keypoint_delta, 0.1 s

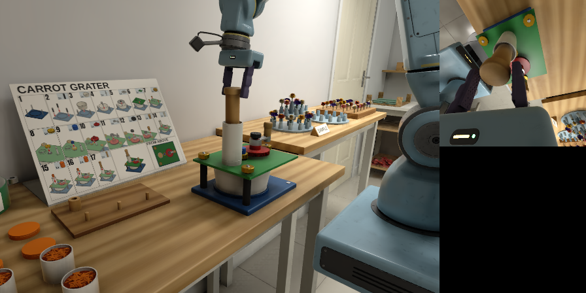R 20 66 695, -14 98 -11, -62 0 78, 51. Camera 328, 0 28 96, 100 -2 0

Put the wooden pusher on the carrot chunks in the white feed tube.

R501488502
